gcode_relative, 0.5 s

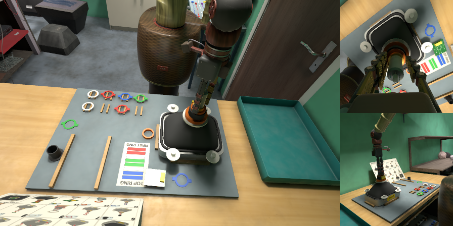R 621 178 997, -1 0 -100, 92 -39 -1, 45. Base. Camera 1040 96 1400, -66 -1 -75, -13 99 10

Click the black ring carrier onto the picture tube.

G91 G1 X0.2 Y-1.8 Z74.2 A0.0 B0.0 C1.0 S52.1
